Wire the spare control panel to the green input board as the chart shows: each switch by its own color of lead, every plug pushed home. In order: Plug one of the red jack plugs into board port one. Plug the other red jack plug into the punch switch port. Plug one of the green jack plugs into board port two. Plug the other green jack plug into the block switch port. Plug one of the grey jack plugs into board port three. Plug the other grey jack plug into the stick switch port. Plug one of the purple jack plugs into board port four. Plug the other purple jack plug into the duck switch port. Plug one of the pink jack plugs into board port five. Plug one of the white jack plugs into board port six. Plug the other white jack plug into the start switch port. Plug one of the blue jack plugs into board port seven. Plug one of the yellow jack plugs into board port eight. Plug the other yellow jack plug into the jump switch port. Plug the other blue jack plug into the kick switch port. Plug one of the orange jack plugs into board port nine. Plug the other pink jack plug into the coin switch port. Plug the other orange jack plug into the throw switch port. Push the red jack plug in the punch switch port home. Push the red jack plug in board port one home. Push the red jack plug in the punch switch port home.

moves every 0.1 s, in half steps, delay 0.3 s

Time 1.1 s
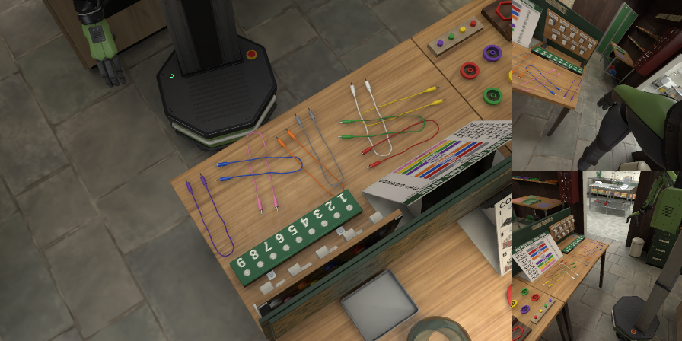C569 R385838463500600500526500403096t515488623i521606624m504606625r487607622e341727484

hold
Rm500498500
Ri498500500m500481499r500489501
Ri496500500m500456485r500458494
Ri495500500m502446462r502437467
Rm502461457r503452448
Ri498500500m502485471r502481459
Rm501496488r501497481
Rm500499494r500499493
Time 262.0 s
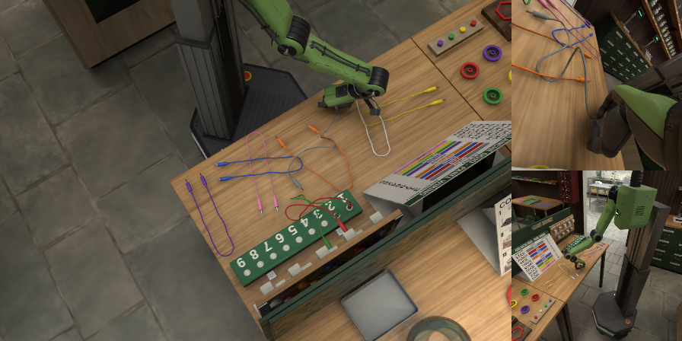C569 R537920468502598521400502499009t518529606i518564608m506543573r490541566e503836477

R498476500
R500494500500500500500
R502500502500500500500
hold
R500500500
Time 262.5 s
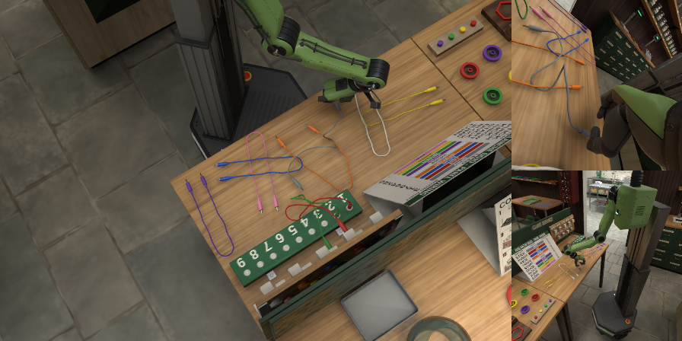C569 R537911467504598520400504500009t518529606i518564608m506543574r490541566e496838479

hold
hold
hold
R461512478499490490500
R421520455499478480500
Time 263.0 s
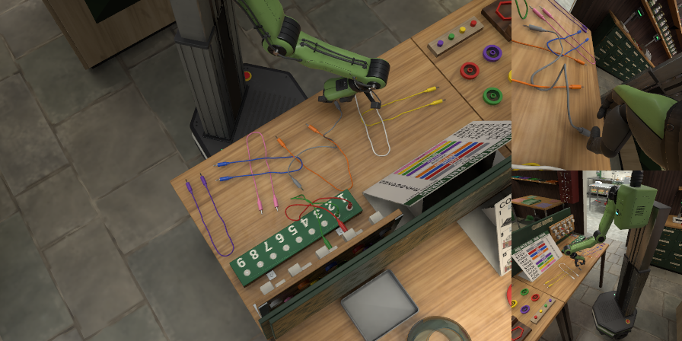C569 R537911468504598520400504500009t518529606i518564608m506543574r490541566e496838479

R396510443497472484500
R396492441495472490500
R394488447496472498500
R395490453496470502500
R395496453497472508500
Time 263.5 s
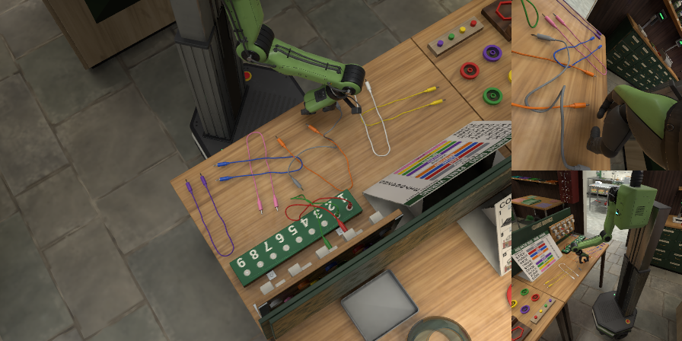C569 R521913459510598519402514484009t518529606i518564608m506543574r490541566e478842477

R395500451497474512500
R398506446497478516500
R408510448499482518500
R446508465499490514500
hold
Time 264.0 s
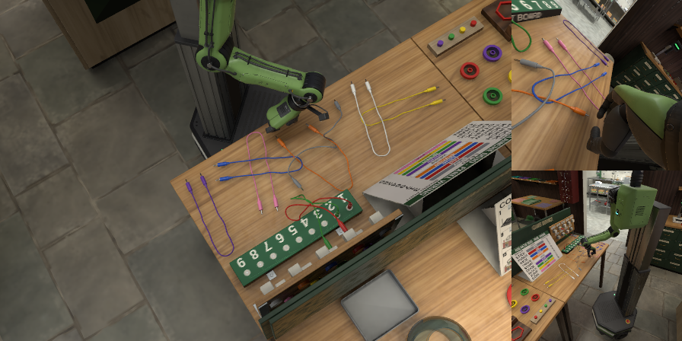C569 R493912446500598518409508459009t518529606i518564608m506543574r490541566e451840471

hold
R500498500500500500500
B500500501
R498500500 B501500509
B503500524
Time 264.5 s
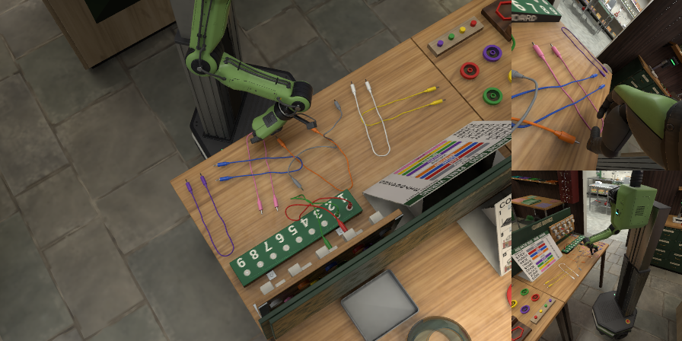C569 R483913440491598517411501454009t518529606i518564608m506543574r490541566e445838466

B504500540
R506500502 B506500554
B507500564
B507500569
B507501569
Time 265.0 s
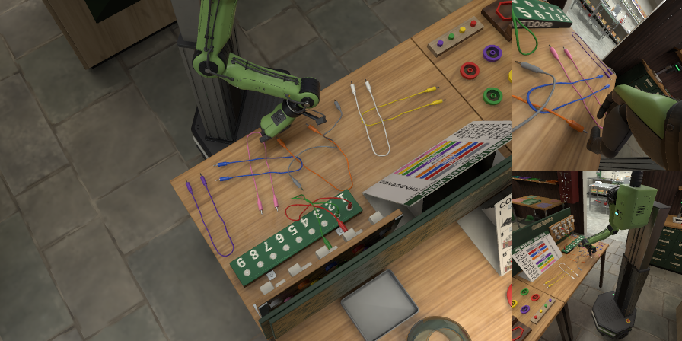C569 R494913442490598517417501444009t518529606i518564608m506543574r490541566e454838464

B507500565
B506500555
B505500543
B503500528
R498500498
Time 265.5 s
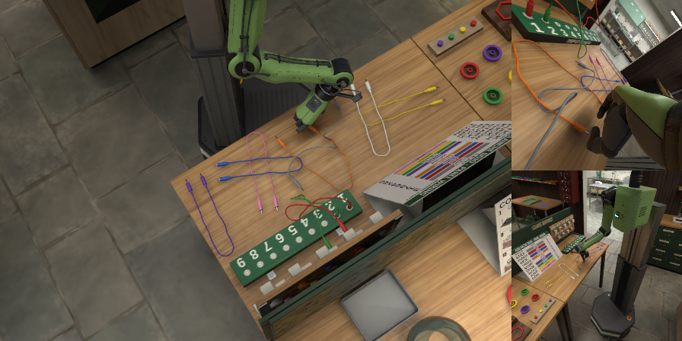C569 R518913452486598514432501426009t518529606i518564608m506543574r490541566e474838464

R496500498
hold
hold
hold
hold
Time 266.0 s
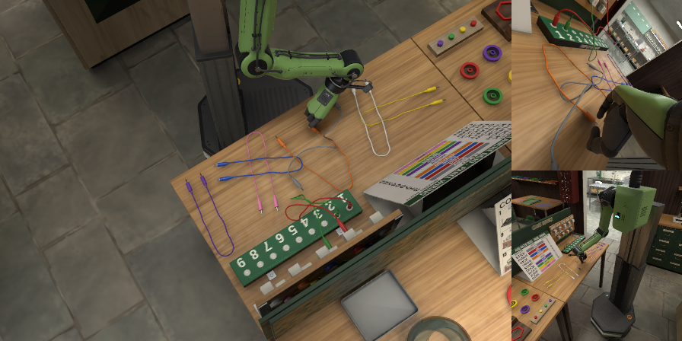C569 R522913454485598513436501423009t518529606i518564608m506543574r490541566e478838464

hold
hold
hold
hold
hold
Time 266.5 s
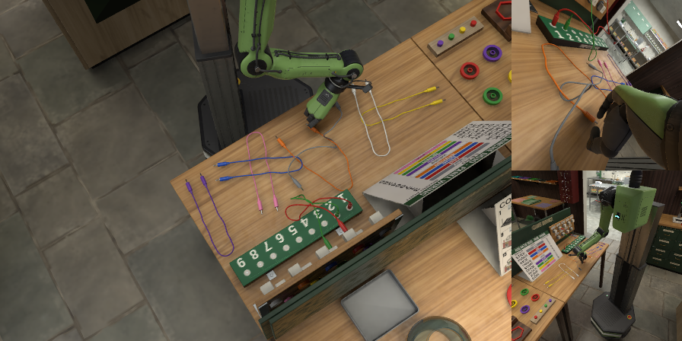C569 R522913455485598513436501423009t518529606i518564608m506543574r490541566e478838464

R491514487498500500500
R480526473496500498500
R478526471
R485520479498500498500
R493522488
R498528496502500500500
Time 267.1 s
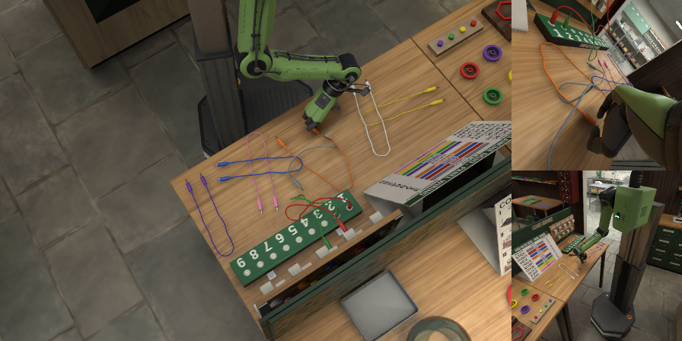C569 R520916452486598512436500423009t518529606i518564608m506543574r490541566e477837463

R500526500
R500520500502502500500
hold
R500504502
hold
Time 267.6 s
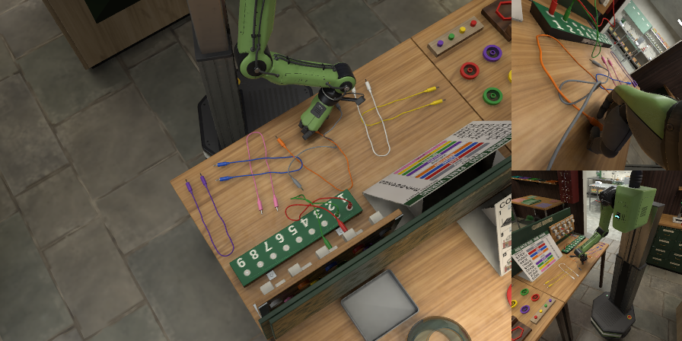C569 R518923449486598512436500423009t518529606i518564608m506543574r490541566e478837463

Rt499500501i499501502
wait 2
R502506504t500505500i500496501
hold
R504506504
Ri500496501
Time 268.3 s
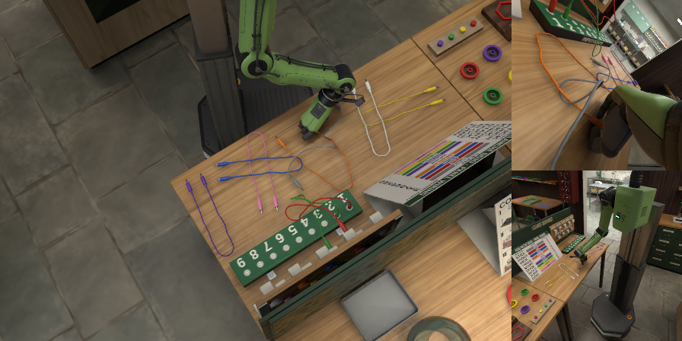C569 R518923449486598512436500423008t517530606i518564607m506543574r490541566e478838463

R504506504t500501500
Rt500501500i500496501
Rt500501499i500498500
R504504504t502509495i502491496m500500498r500500498
Rt502516490i503485491m500500497r500500497
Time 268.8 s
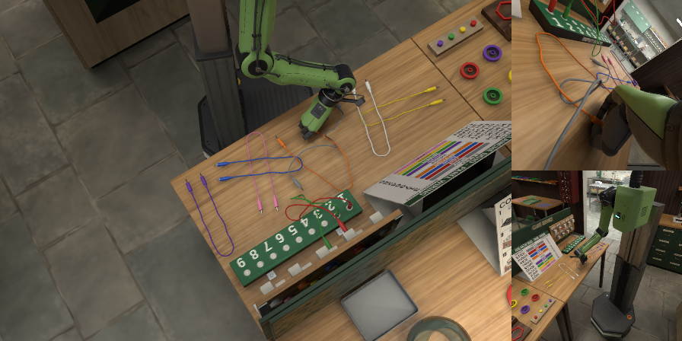C569 R518923449486598512435500424001t517535606i518560607m506543574r490541566e478838464

R502502504t502517489i503484490m500500497
Rt502517491i503483490m500500497r500500497
R502500502m500500497r500500497
R502490502t503515492m500500497
R500480502498498500500i504482489m500500497r500501497
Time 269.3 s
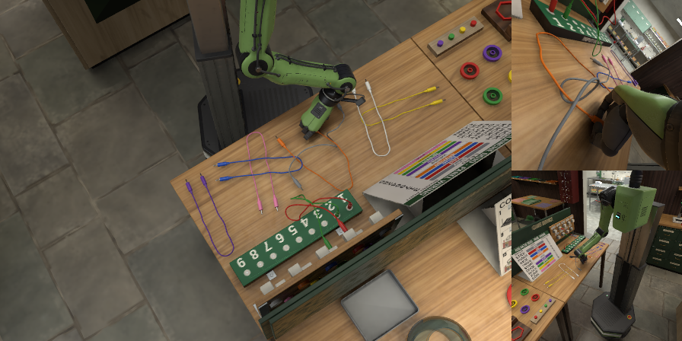C569 R519923449486598512435500424000t517538604i520558606m506543571r490541563e478838464

R498476502t503512494i503486492m500500497
R498480502t502508496i502490494m500500497r500501497
R500488500t501505498i501492496m500500497
Rr500501498
Ri502492495m500501498
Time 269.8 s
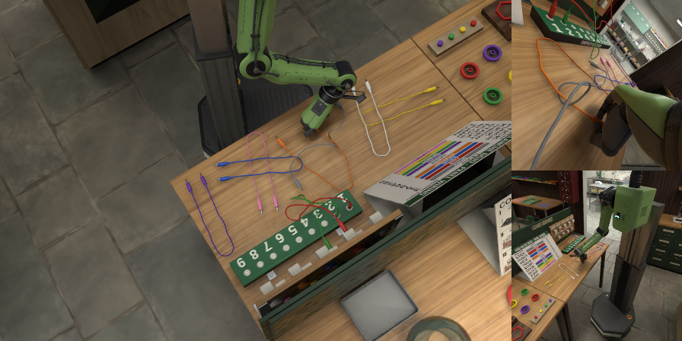C569 R519919450486598511436500423000t518538605i518558607m507544565r490542558e476837463

hold
hold
hold
hold
hold
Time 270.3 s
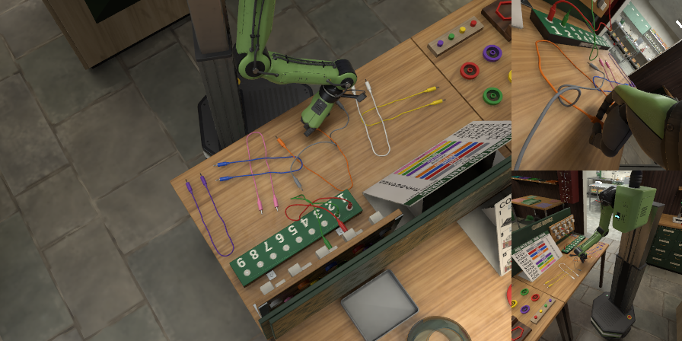C569 R519918449486598511436499423000t518537605i519558607m506544562r490543556e476837462

R495474490496498500500
R489448481492496501500
R484438473490494501500
R486438469490490497500t501509496i501490494
R494436466490488493500t502511495i502488493
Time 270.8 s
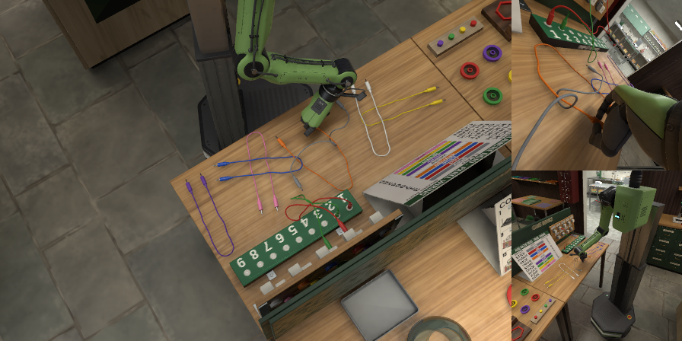C569 R518915448486599509437498422000t518537605i519558607m506545562r490543556e475836461

R502438466489486491500t502512493i503487491
R512440465489486487500t502514493i502485490
R520442467489486487500t503516491i502484488
R528444470491484487500t502512494i503487491m500501500
R530450472491486489500t501507497i501491494m500501499r500501499
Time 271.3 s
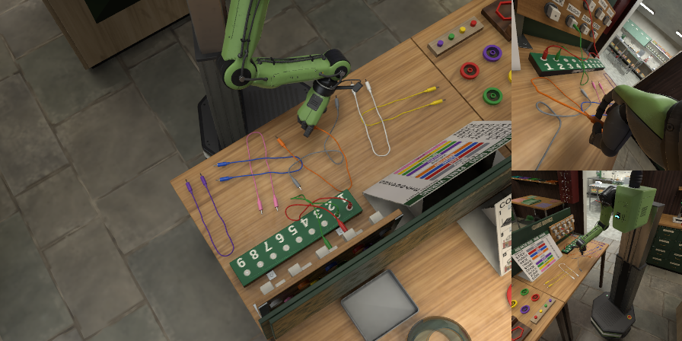C569 R517896438493600497446494416000t518537605i519557607m506545562r490543556e466827448

R521470483493492492500t501505498i502492495
hold
R500498500t501506498m500500501
hold
hold
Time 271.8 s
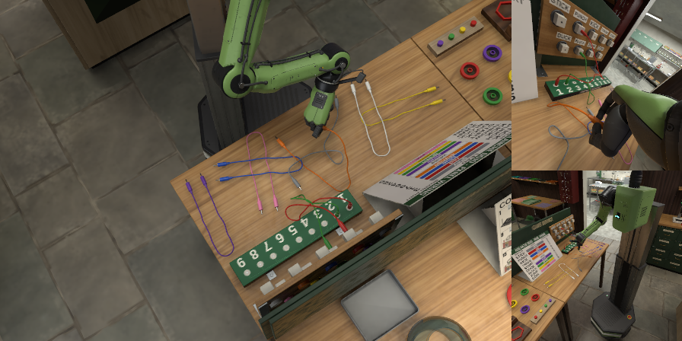C569 R523887432502600490454492412000t518536605i519557607m506545561r490544555e466821440

hold
R542518503504502496500
R585538507510504493500
R595562516514512497500
R582580525516518505500t501509496i501491494r500499501
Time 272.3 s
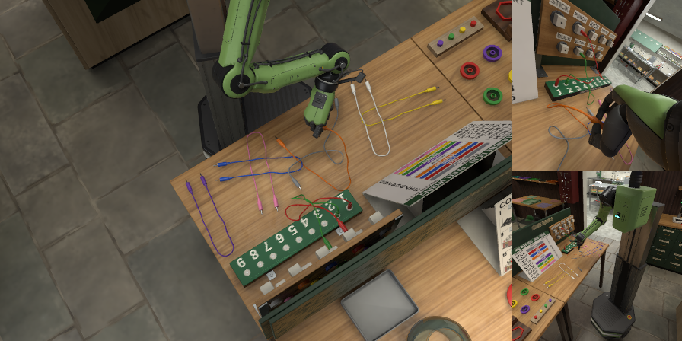C569 R526888433503600491453494412000t518536606i519557607m506546563r490544555e468822441

R558590534517522511500t501511495i502489493
R535592538515524517500t502513493i503487491
R515580539513524521500t502514492i502485489
R506562536509520519500t503516492i501484488
R502550524507512512500t502517491i504483488
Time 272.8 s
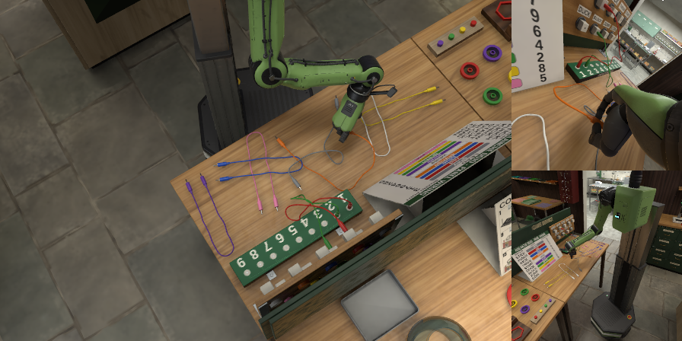C569 R545909440496600505439502421000t518537605i522557607m506545563r490543556e492836458

R499542508504506504500
R498530500t502516491
R500520500502500498500
R500510500t502514493i503484489
Rt502510496i503488492m500500499r500501499
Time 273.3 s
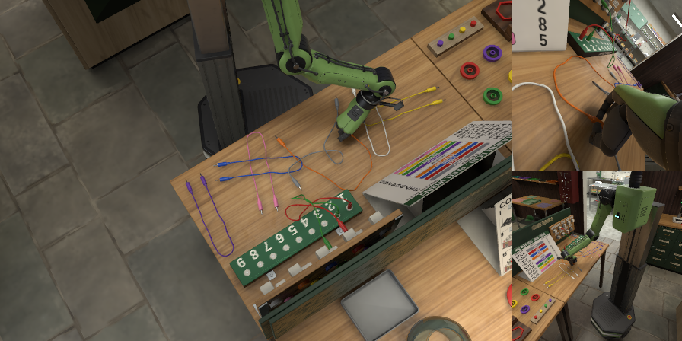C569 R545922445488599512431500428000t518537605i519557607m506545563r490543556e504838465

Rt501509497i502489493
Rt502511495i503487491
Rt502514493i503485490m500500501
R500500500t503516492i504484489r500500501
Rt502515492
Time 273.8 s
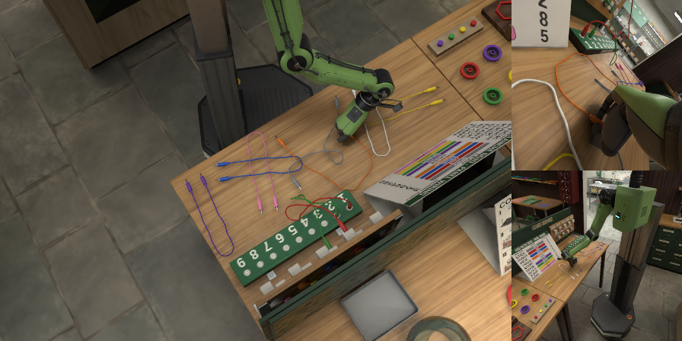C569 R545923445489599512431501428000t518537605i519557606m506545562r490544555e505838466

hold
hold
R500500500
hold
hold
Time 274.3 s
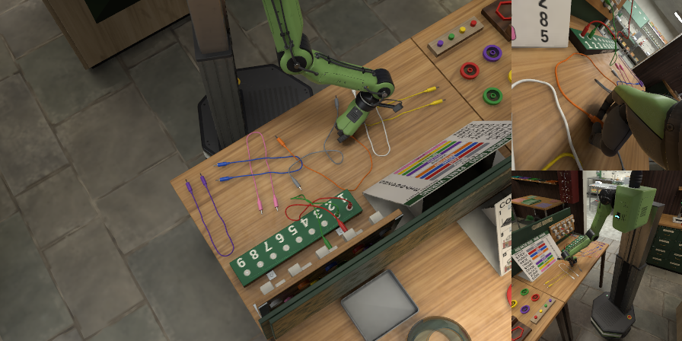C569 R545923445489599512431501428000t518537605i519557607m506546563r490544556e505838466

hold
Rt502514493
Rt501507497i502492495
Rt500499500i500499500
Rt500498500i500501500
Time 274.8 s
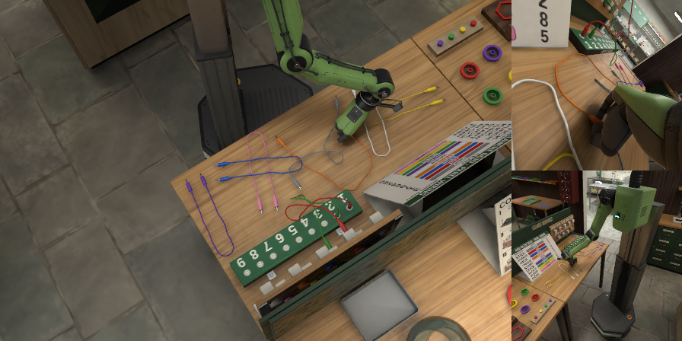C569 R545923445488599512431501428000t518537605i519557607m506546563r490544556e505838466

Rt500497501i499503500
Rt500497501i499504500
hold
Rt500499499i500502500
hold
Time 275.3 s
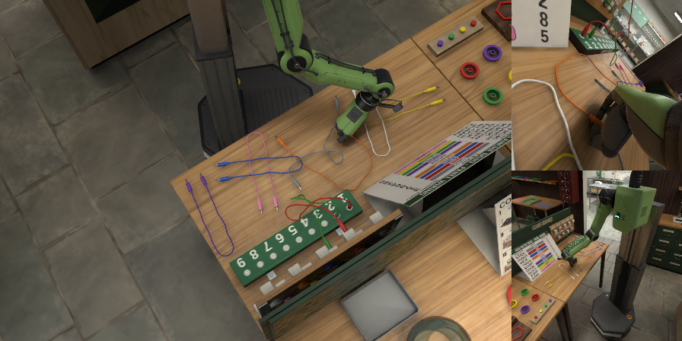C569 R545923445488599512431501428005t518533606i518560607m506546563r490544556e505838466

hold
hold
R500494500
R500484500498500500500
R500466500496500502500i500501500m500499504r500498504
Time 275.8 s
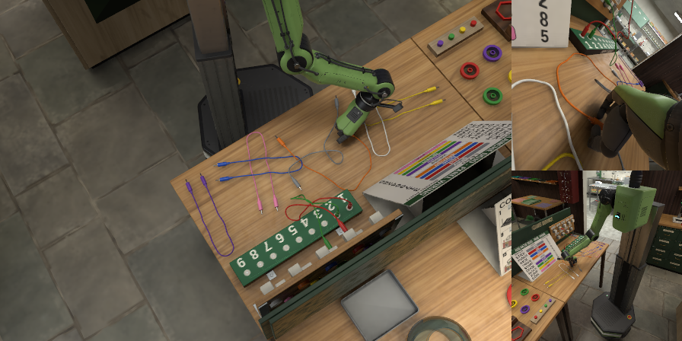C569 R545923445488599512431501428007t518532605i518562607m506546563r490544556e505838466

R502448500496498502500t500499501m500498507r500499505
R502442500496498502500t500498501i500501501m500498507r500499505
R498448500496498502500m500500506r500499505
R498464500m500500504r500499504
Rm500500503r500499504
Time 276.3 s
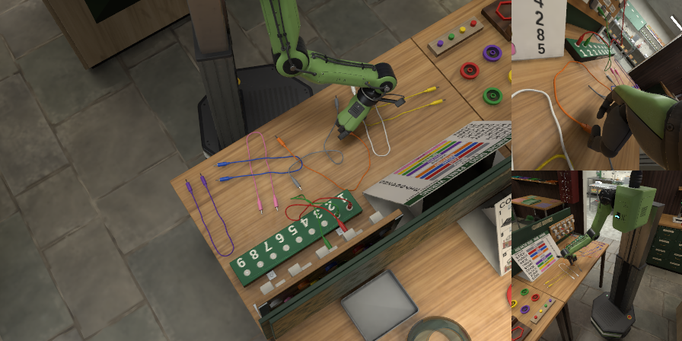C569 R545913445487599509432498427007t518531606i518563607m506543569r490542561e501838463

R500498502500500500500
hold
hold
R500500500
hold
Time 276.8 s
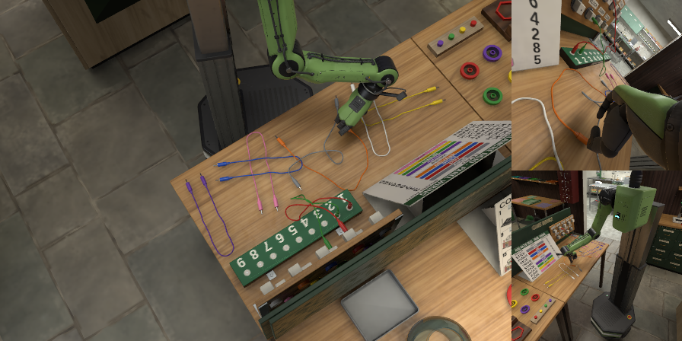C569 R545909445487599508432497427008t518530606i518564608m506543574r490541566e499838462

hold
hold
hold
hold
hold
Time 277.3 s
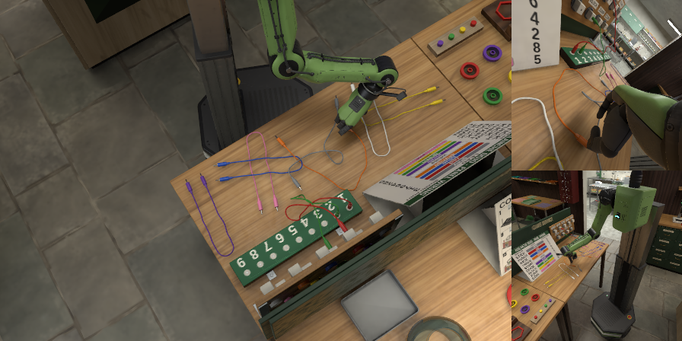C569 R545909445487599508432497427008t518530606i518564608m506543574r490541566e499838462

hold
hold
hold
hold
hold
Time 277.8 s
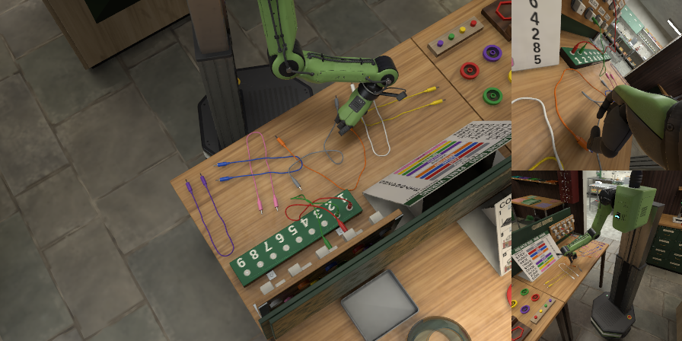C569 R545909445487599508432497427008t518530606i518564608m506543574r490541566e499838462

hold
hold
hold
hold
hold
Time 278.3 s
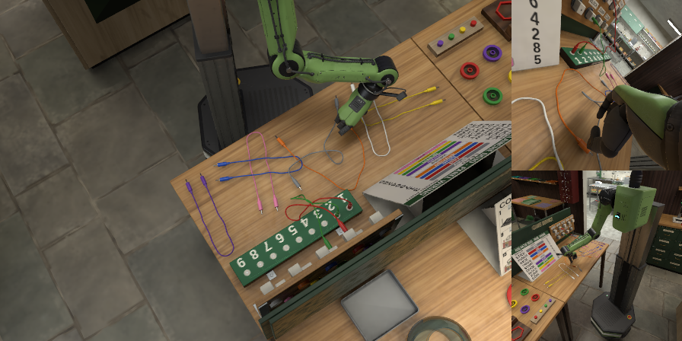C569 R545909445487599508432497427008t518530606i518564608m506543574r490541566e499838462

hold
hold
hold
hold
hold
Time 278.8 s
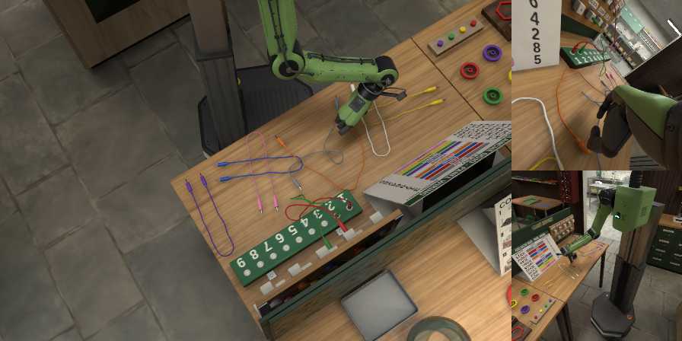C569 R545909445487599508432497427008t518530606i518564608m506543574r490541566e499838462

hold
hold
hold
hold
hold
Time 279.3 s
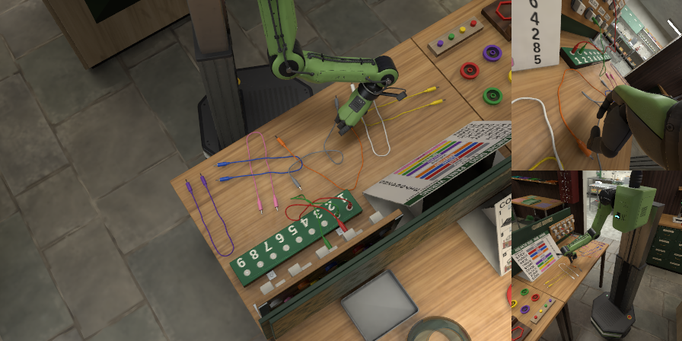C569 R545909445487599508432497427008t518530606i518564608m506543574r490541566e499838462

hold
hold
hold
hold
R507482488506476502500
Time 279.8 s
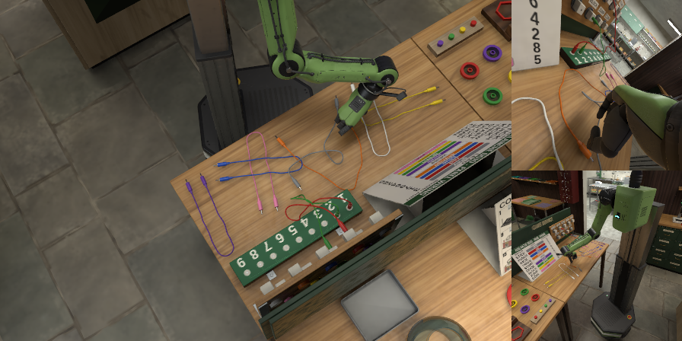C569 R545909445487599508432497427008t518530606i518564608m506543574r490541566e499838462

R514464473512454501500
R516456469514444501500
R516456471510442501500
R518456471508442499500
R520458475504442498500
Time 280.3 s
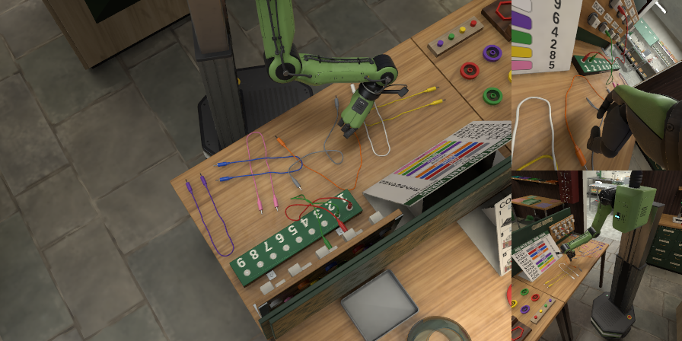C569 R547904441484598511450501414008t518530606i518564608m506543574r490541566e497837458

R521458477502440498500
R521460481500440498500
R521464483498442498500
R521468487498442498500
R521470491496442500500
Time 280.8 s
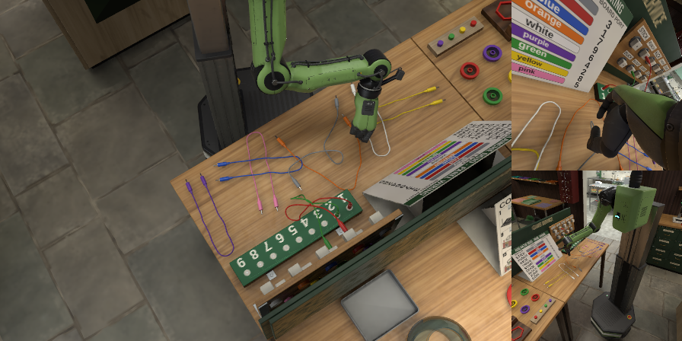C569 R552892434480598505502506400008t518530606i518564608m506543574r490541566e489831447

R520470493494442500500
R520472493492442501500
R520474495492442501500
R520476497490442503500
R522476497488444503500
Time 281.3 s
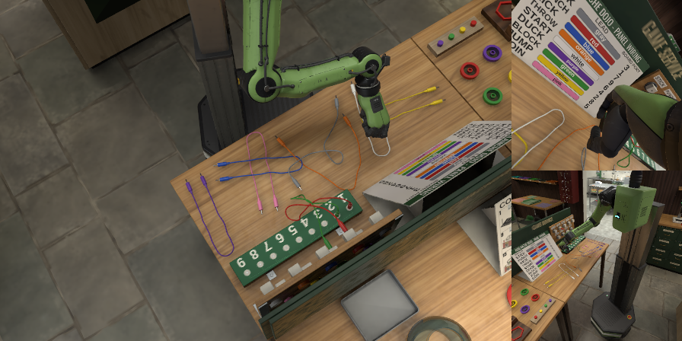C569 R557884430481598490554502416008t518530606i518564608m506543574r490541566e483823437

R522478499488444501500
R520480501488442501500
R520480503488442501500
R522480503486444501500
R522482503486444501500
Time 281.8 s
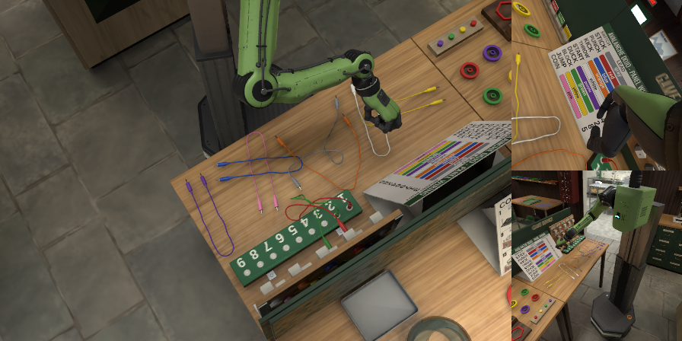C569 R564877428490595470592497460008t518530606i518564608m506543574r490541566e480810425

R522484505486444501500
R522484507486444501500
R525484508486444501500
R527486510486444499500
R527486510486444497500
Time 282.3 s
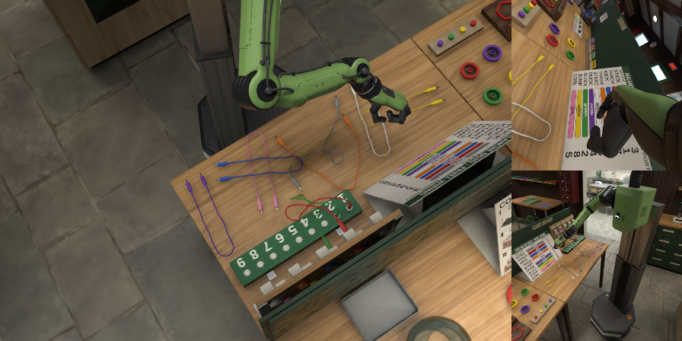C569 R570872429506590458600496507008t518530606i518564608m506543574r490541566e482799418

R527486512486444497500
R527486512486444493500
R529488514487444489500
R527488512487448487500
R517490509491468491500
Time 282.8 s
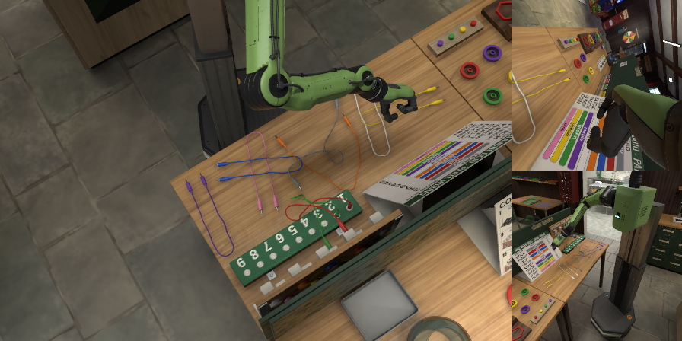C569 R579868432535583456579499561008t518530606i518564608m506543574r490541566e488786411

hold
R500500502
hold
R500500500500500500500
R500506500e502504500
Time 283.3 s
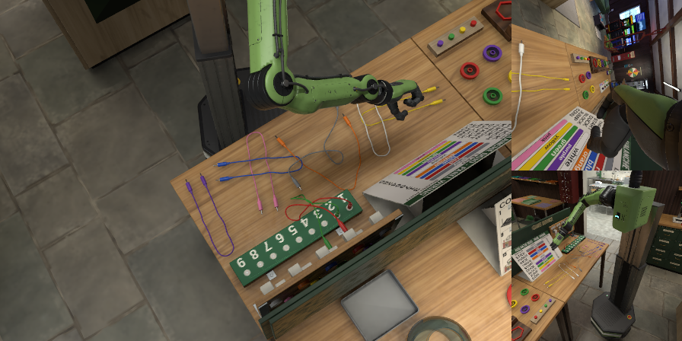C569 R583866434550578461562499579008t518530606i518564608m506543574r490541566e490785411

R500516500e500516500
R500530500e500528500
R500540500e500540500
R500550500e494552502
R502556502e488564507
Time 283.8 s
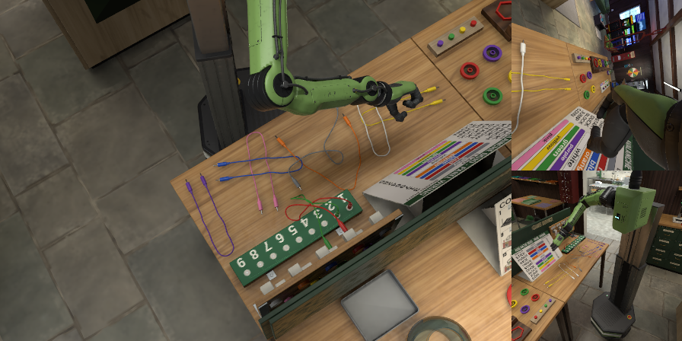C569 R583868434550578461562499579008t518530606i518564608m506543574r490541566e490786411

R502554502e490560505
R502548502e498548502
R504548502e500546500
R504548502e500546500
R504546502e502542500
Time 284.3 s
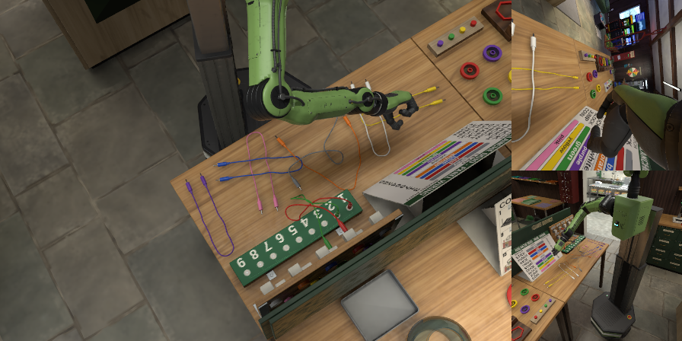C569 R583881434551577462562498578008t518530606i518564608m506543574r490541566e488800412

R502548502e500544500
R502550502e498548502
R502546500e500544500
R504546502e500544500
R504548502e500546500
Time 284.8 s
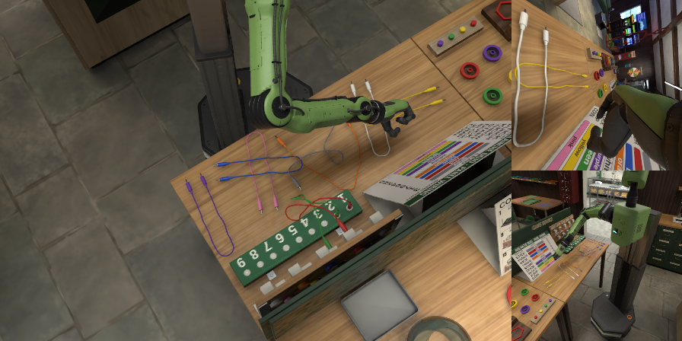C569 R583894434551577462562498578008t518530606i518564608m506543574r490541566e488812412

R502548502e500546500
R502544502e502540498
R502536502e510530495
R502526500e510518495
Re506510498
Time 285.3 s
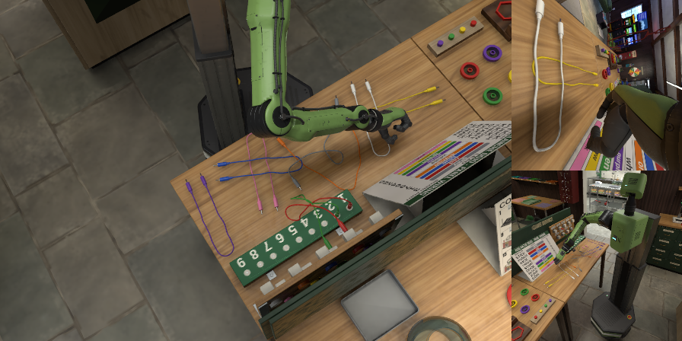C569 R583906434551577462562498578008t518530606i518564608m506543574r490541566e488825412

hold
R498500502
hold
hold
hold
